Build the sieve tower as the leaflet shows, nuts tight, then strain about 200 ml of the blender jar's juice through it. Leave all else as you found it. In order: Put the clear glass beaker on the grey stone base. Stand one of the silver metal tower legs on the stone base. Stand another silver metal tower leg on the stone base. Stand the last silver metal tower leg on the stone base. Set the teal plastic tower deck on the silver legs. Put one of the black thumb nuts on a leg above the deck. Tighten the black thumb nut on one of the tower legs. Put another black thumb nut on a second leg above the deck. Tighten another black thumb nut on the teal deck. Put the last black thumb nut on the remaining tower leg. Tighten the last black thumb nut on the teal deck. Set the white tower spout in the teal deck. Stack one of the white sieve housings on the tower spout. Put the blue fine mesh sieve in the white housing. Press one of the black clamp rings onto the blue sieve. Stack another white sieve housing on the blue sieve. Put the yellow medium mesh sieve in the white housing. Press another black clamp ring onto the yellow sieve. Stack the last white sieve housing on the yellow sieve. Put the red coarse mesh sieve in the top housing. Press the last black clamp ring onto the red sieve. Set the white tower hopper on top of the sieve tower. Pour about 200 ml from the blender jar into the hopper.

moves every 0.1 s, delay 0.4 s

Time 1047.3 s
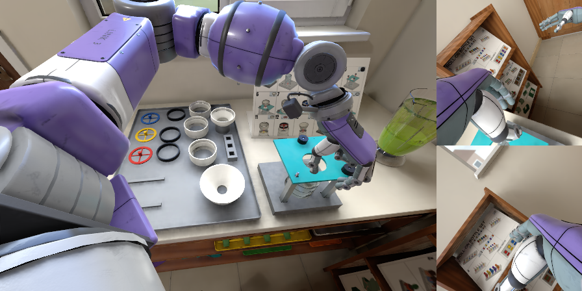C546 R583602196561500579579500439096t515488623i521606624m504606625r487607622e493567129 L558577301501600500421501561037t515479624i523428625m507427625r490460566e471520339 E550546

B496508491
B498505495
hold
hold
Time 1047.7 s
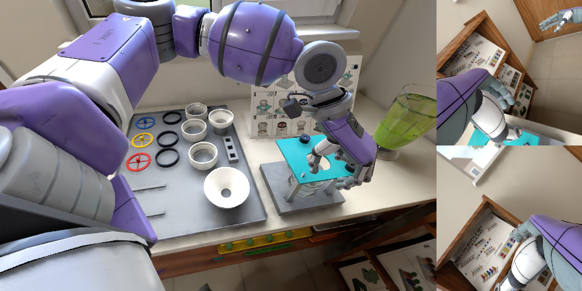C546 R583602196561500579579500439096t515488623i521606624m504606625r487607622e492567129 L558577301501600500421501561037t515479624i523428625m507427625r490460566e471520339 E550546

hold
hold
hold
Li500499500
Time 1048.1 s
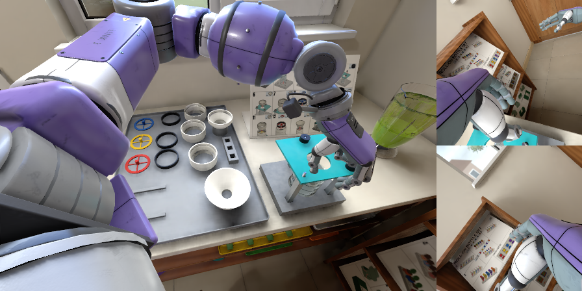C546 R583602196561500579579500439096t515488623i521606624m504606625r487607622e490567129 L558577301501600500421501561037t515479624i523428625m507427625r490460566e470520340 E550546

Lt499505501i499493501m499507497
Lt499516502i497482502m498518485
Lt500526500i496474500m499527466
Lt500527498i494475497m501522460
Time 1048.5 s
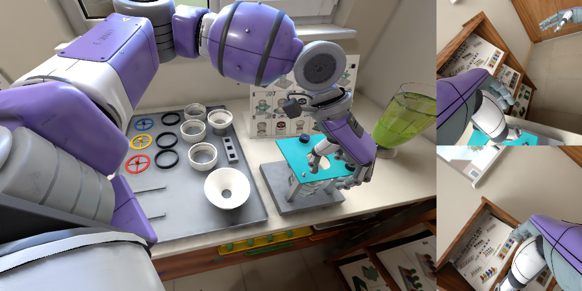C546 R583602196561500579579500439096t515488623i521606624m504606625r487607622e490567130 L558577301501600500421501561037t515479624i523428625m507427625r490460566e470520340 E550546

Li494485496m501508471
Lm501500485
Lm500500492
hold
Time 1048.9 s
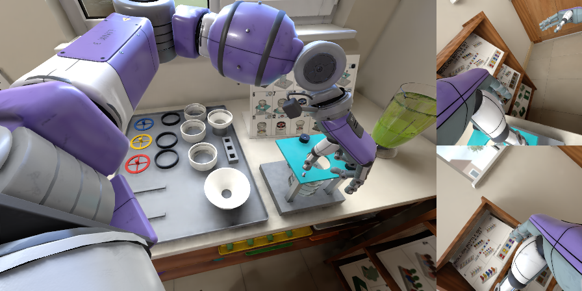C546 R583602196561500579579500439096t515488623i521606624m504606625r487607622e490567130 L558577301501600500421501561056t515499626i520405627m505452599r490460566e470520340 E550546

Lt500497501i500502501
L497499504499498500500t500490501i500512502
L492496510498495501500t500485501i500517502
L484496520497490502500t500487500
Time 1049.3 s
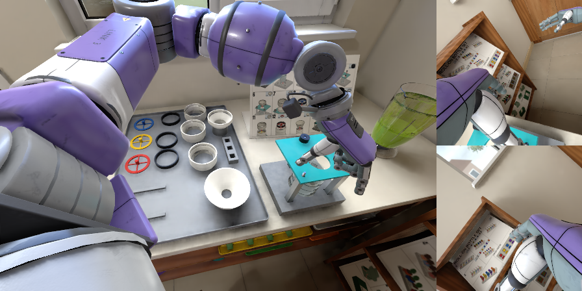C546 R583602196561500579579500439096t515488623i521606624m504606625r487607622e490567130 L558577301501600500421501561072t515512623i515394624m506456576r490460566e470520340 E550546

L476498530496485503500t500490500i500510500
L473501535494483503500t500488500i500510500
L473503536493482503500t500486500i500510500e462506497
L473504536494482503500t500488500i500510500e465505496
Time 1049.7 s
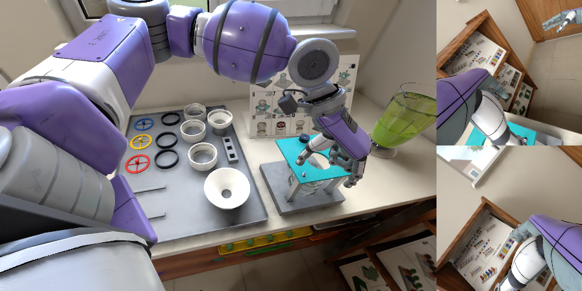C546 R583602196561500579579500439096t515488623i521606624m504606625r487607622e490567130 L555576304500600498418501557052t515499625i515409626m506456574r490460566e468520340 E550546

L473504537494483503500t500490500i500510500e467506494
L474505537493483502500t500497500i500506500e470507493
L475505538493482501500t500498500i500505500
L475506538494482501500t500498499i500505499
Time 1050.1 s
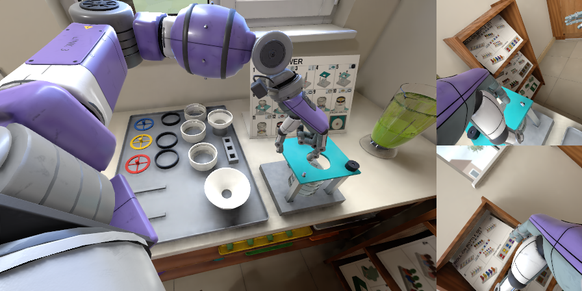C546 R583602196561500579579500439096t515488623i521606624m504606625r487607622e490567130 L544577318497599488406501534031t515485625i515421626m506457574r490460566e452523339 E550546

L475507539494482501500t501490498i501513497m500500498r500500498
L476508538494483500500t500499500i500502500m500499500r500500501
L477509539493482500500t500501501i499496501m500500501r500500501
L477509539493482499500
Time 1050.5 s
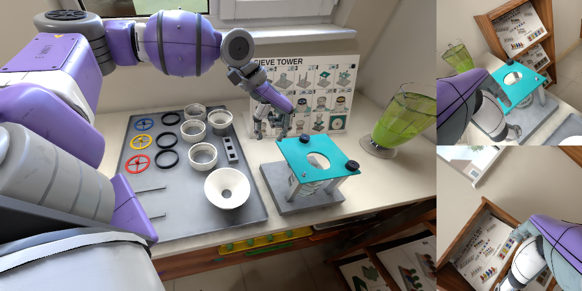C546 R583602196561500579579500439096t515488623i521606624m504606625r487607622e490567130 L533578334499598478400501508021t515479625i515429626m506457574r490460566e438526336 E550546

L478509539494483499500i500497500
L478510541494482498500
L479510540494482497500
L479510541494482497500
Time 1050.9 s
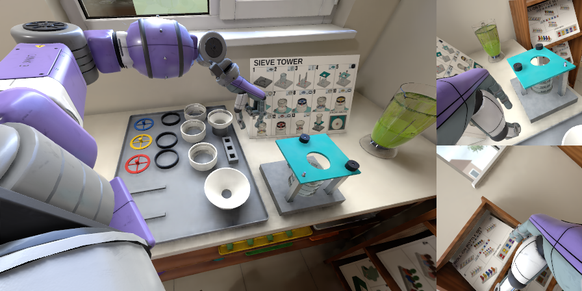C546 R583602196561500579579500439096t515488623i521606624m504606625r487607622e490567130 L523582350506595469402500481017t515476624i515431626m506456574r490460566e430529333 E550546

L479510541495482497500
L480510540495482497500
L481510540495482497500
L483510541495483496500e509500505
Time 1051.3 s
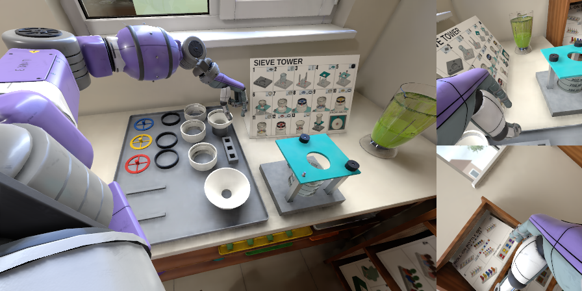C546 R583602196561500579579500439096t515488623i521606624m504606625r487607622e490567130 L514586367519591463410501456019t515477625i515430625m506457574r490460566e426531331 E550546

L483510541495483495500e512501506
L483510542496482495500e514503507
L483511541497482495500e515509507
L484510542497482495500e518513506
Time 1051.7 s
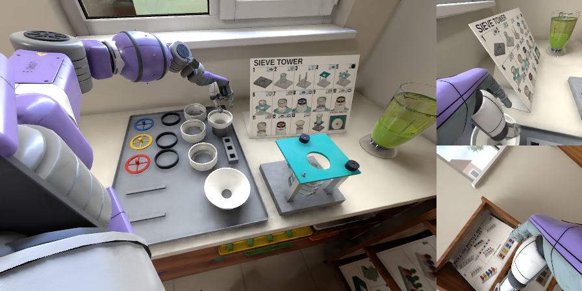C546 R583602196561500579579500439096t515488623i521606624m504606625r487607622e490567130 L506590385533586462425500434019t515477625i515430625m506457574r490460566e427532331 E550546

L485513542497482495500e523520507
L489517533497485496500e524523506
L494522519499491497500e521523504
L497519509500496498500e516518502
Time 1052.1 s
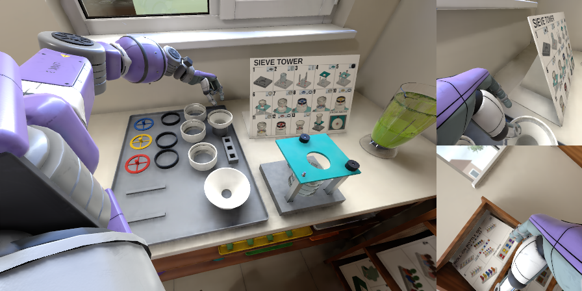C546 R583602196561500579579500439096t515488623i521606624m504606625r487607622e490567130 L499594403549581468445500417019t515477625i515430625m506457574r490460566e433534334 E550546

L499509503e507508500
Le502502500
hold
hold
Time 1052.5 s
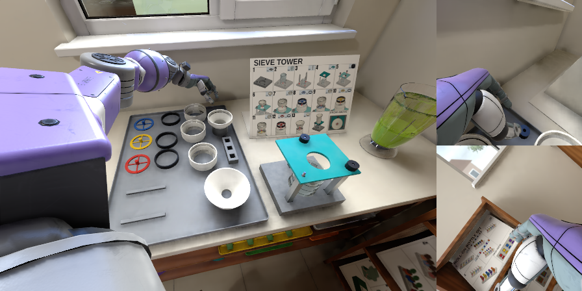C546 R583602196561500579579500439096t515488623i521606624m504606625r487607622e490567130 L496601415559576474460500408019t515477625i515430625m506457574r490460566e443543337 E550546

hold
hold
L500500500
hold
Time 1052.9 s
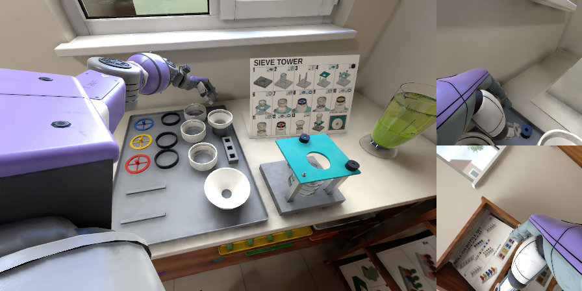C546 R583602196561500579579500439096t515488623i521606624m504606625r487607622e490567130 L496602416559576475461500408019t515477625i515430625m506457574r490460566e445545337 E550546

hold
L506506499500501501500
L511513497500502501500
L513519495
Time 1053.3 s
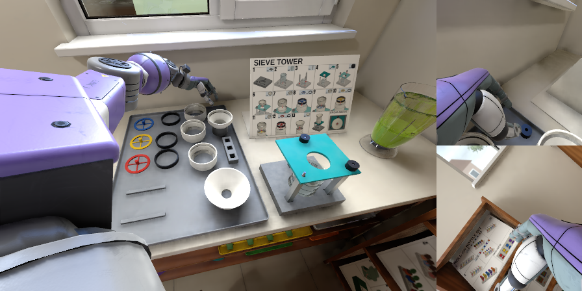C546 R583602196561500579579500439096t515488623i521606624m504606625r487607622e490567130 L496602416559576475461500408019t515477625i515430625m506457574r490460566e445545337 E550546

L512522495e509517498
L512522495e510518497
L511522495e510516498
L509518496e510513498
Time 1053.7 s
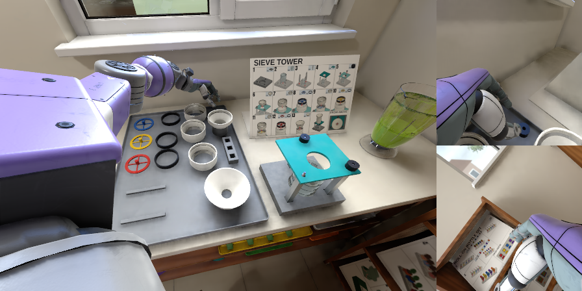C546 R583602196561500579579500439096t515488623i521606624m504606625r487607622e490567130 L498606415558577474459500409019t515477625i515430625m506457574r490460566e447547337 E550546

L508516496e510512498
L507513496e509509499
L505510498e508507499
L504507498e506506500
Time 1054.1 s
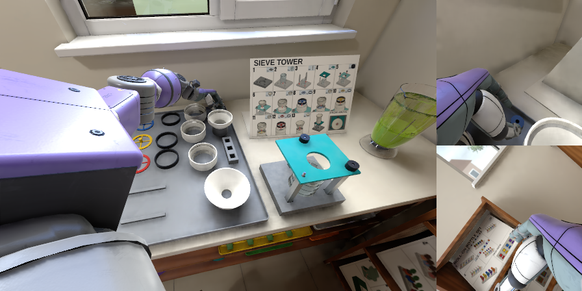C546 R583602196561500579579500439096t515488623i521606624m504606625r487607622e490567130 L504615413558577474459500409019t515477625i515430625m506457574r490460566e452554336 E550546

L502504499e503504500
Le502502501
L500501500
hold
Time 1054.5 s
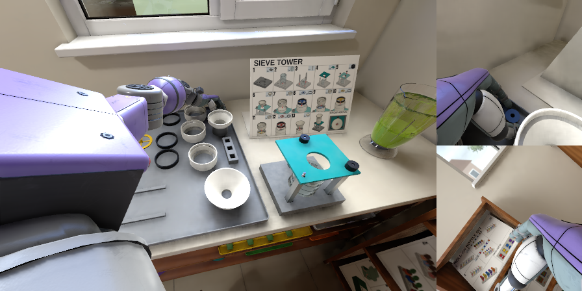C546 R583602196561500579579500439096t515488623i521606624m504606625r487607622e490567130 L506621411558577474459500409019t515477625i515430625m506457574r490460566e456558335 E550546

hold
Lt500496500i500502500
Lt500494500i500505500
Lt500494500
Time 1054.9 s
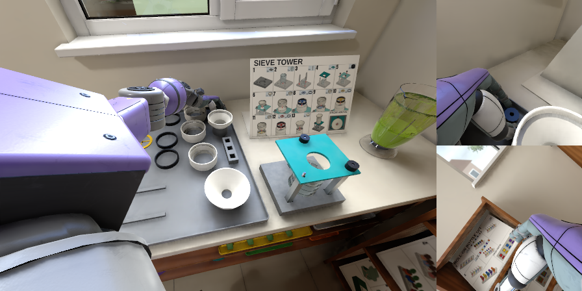C546 R583602196561500579579500439096t515488623i521606624m504606625r487607622e490567130 L506621411558577474459500409019t515477625i515430625m506457574r490460566e457559335 E550546

Lt499494500i499505500
Lt499499500i500501500
Lt499495499i500505499m500500499r500500499
Lt500491497i502509497m500500497r500500497
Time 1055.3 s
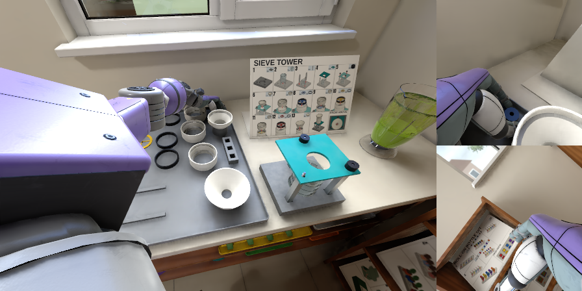C546 R583602196561500579579500439096t515488623i521606624m504606625r487607622e490567130 L506621411558577474459500409013t516473625i516433625m506457574r490460566e457559335 E550546

Lt500493498i501507498
L500500500t499496499i500504499m500500497r500500497
L499497501t499496499i500503499m500500497r500500497
L497493502m500500497
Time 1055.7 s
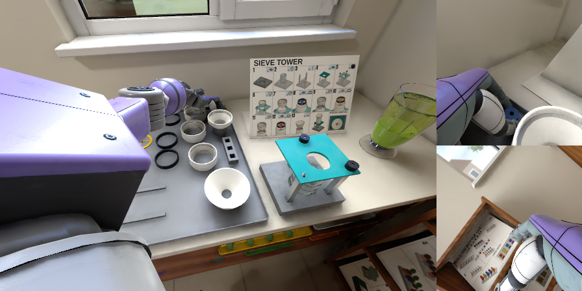C546 R583602196561500579579500439096t515488623i521606624m504606625r487607622e490567130 L506621411558577474459500409011t516471625i515434626m506457574r490460566e457559335 E550546

L493486503t500496499m500500497r500499498
L490480504
L486473507e486490502
L485470507e487489503
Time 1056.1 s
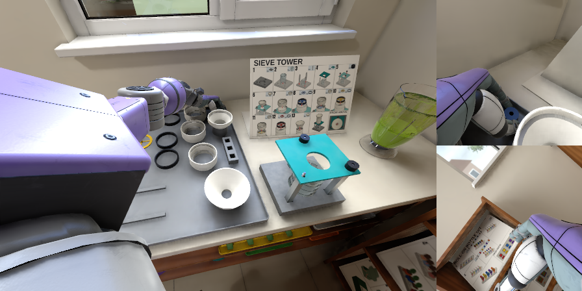C546 R583602196561500579579500439096t515488623i521606624m504606625r487607622e490567130 L506620412558577474459500409011t515471625i515434625m506457570r490460561e456559335 E550546

L483465506499501500500
L486463502499502500500
L498469488500504500500
L513479471500507500500t501495499i500505499
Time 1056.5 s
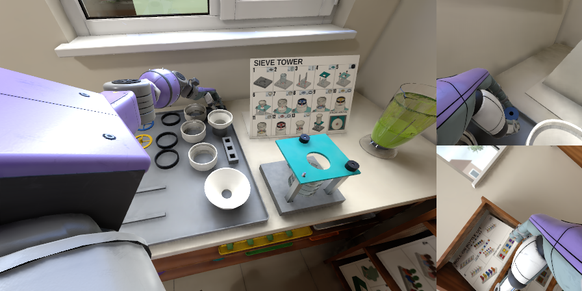C546 R583602196561500579579500439096t515488623i521606624m504606625r487607622e490567130 L501611414558577474459500409011t515471625i515434625m506457567r490459560e451555335 E550546

L521484460500509499500t501494499
L524486455500511499500t502493498i501507499m500499499r500499499
L526487452499512499500t501492498i501508498m500499498r500499498
L526488453499511500500i501509498m500500497r500499497
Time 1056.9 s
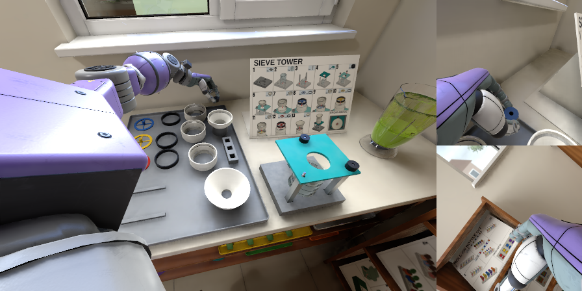C546 R583602196561500579579500439096t515488623i521606624m504606625r487607622e490567130 L498597411557577471455500411011t515471624i515434625m506457567r490459560e441548335 E550546

L526488453500511500500t500491498i501510498m500500497
L527488452500512499500m500499498r500499498
L526488453499512499500
L526488453499511500500m500499499
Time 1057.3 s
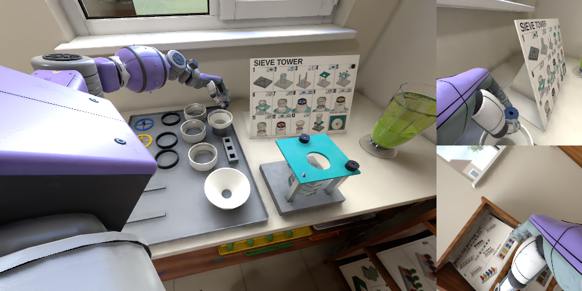C546 R583602196561500579579500439096t515488623i521606624m504606625r487607622e490567130 L508591392552577463442500419011t516470624i515434625m506456566r490458559e428541331 E550546

L526488453500511500500
L525488454500511500500
L526487452499512499500
L526488453499511499500
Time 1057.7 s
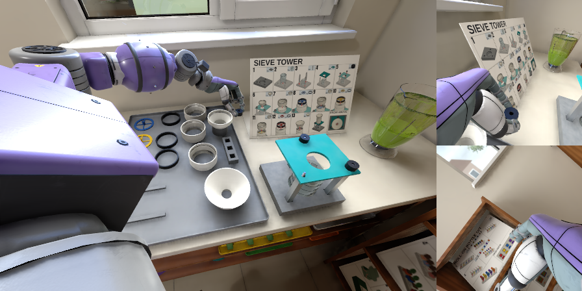C546 R583602196561500579579500439096t515488623i521606624m504606625r487607622e490567130 L519586371545577455429500429011t515470624i515434626m506455563r490457556e424537329 E550546

L526489454500511500500e511504506
L527489452500511500500e516505508
L527490452500511500500e519506509
L526493452499511500500
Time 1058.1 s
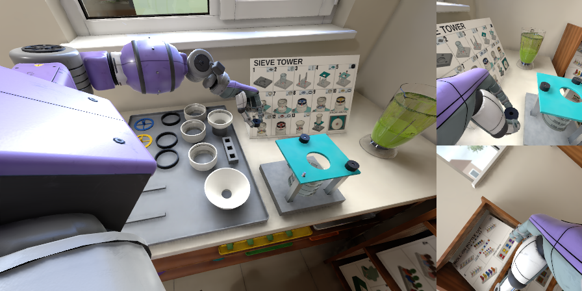C546 R583602196561500579579500439096t515488623i521606624m504606625r487607622e490567130 L530581350537577448419500442011t515470624i515435626m506455563r490457556e425537330 E550546

L526494451499512500500t501493498i502508498
L526495453500511500500i501507498
L521500461500509499500t501497499i501504499m500501502r500501501
L514507474500506499500t500496499m500501503r500501502
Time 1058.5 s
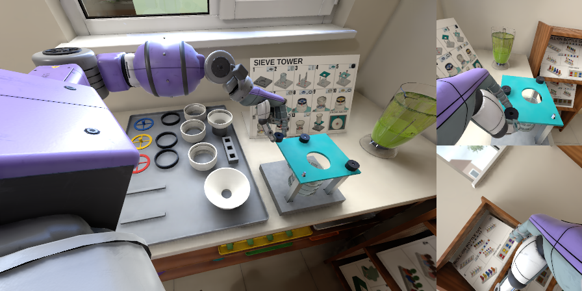C546 R583602196561500579579500439096t515488623i521606624m504606625r487607622e490567130 L541577329528577443410500456011t515470624i515435626m506455563r490457556e430539332 E550546

L506508487500503500500m500501504r500501503
L502504496
hold
hold
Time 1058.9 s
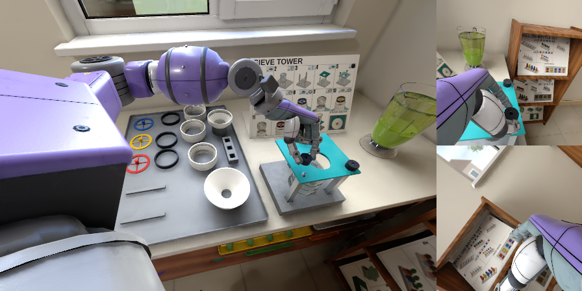C546 R583602196561500579579500439096t515488623i521606624m504606625r487607622e490567130 L550576311520577439405500470012t516471624i515434625m506455564r490457557e441544336 E550546

L500501501
L500506500499500501500
L500511500
L500511500499500501500
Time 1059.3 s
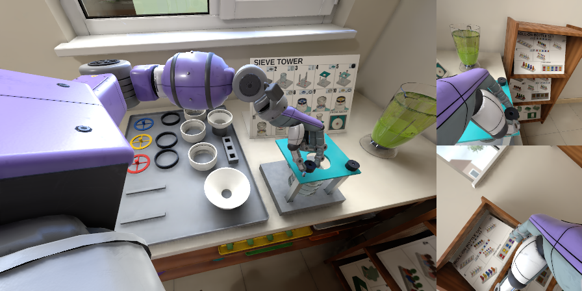C546 R583602196561500579579500439096t515488623i521606624m504606625r487607622e490567130 L551577309518577439404500471011t515471624i516434625m506456567r490458559e444545337 E550546

L500508500
L500508500
L500508500
hold
